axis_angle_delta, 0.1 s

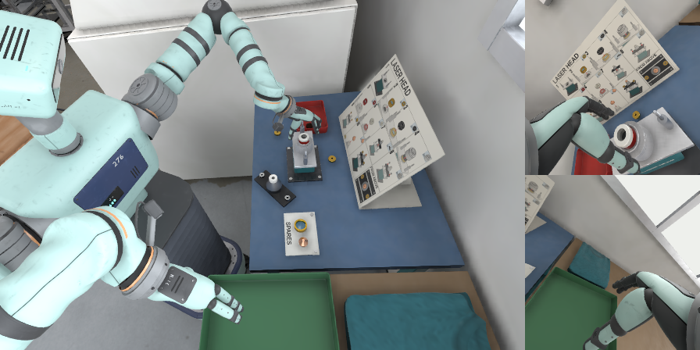R 480 -139 351, 0 0 -100, 100 0 0, 81, tips 13 -10 103, 18 89 104, 3 90 105. L 448 411 161, -1 0 -100, -79 -61 0, 77, tips 13 5 104, 18 -83 106, 3 -86 106. Base. Camera 636 -160 801, -32 48 -82, 91 41 -11

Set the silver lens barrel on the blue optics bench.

right position: 0.0 0.0 0.0
left position: 0.1 0.0 -1.7; rotation: -0.32 -0.19 -0.93 0.7; gripper: 6.9; thumb: 0.0 -0.6 0.0; index: 0.0 0.1 -0.1; middle: 0.0 0.4 0.0
